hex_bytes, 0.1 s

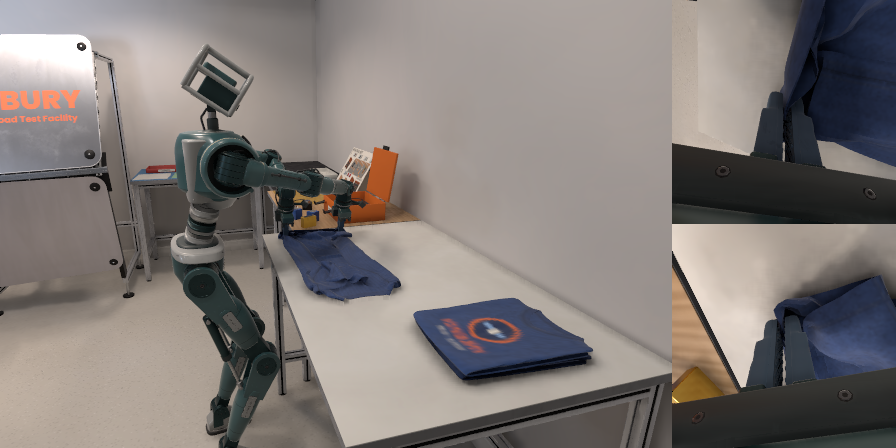R 15 554 1810, -10 95 30, 27 32 -91, 5. L -219 555 1742, -9 95 31, 27 32 -91, 4. Base. Camera 581, 0 28 96, 100 1 0

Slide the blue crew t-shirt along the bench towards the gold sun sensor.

7FB7E67ED800800800B5F8007E27EE800800800B5D800800800
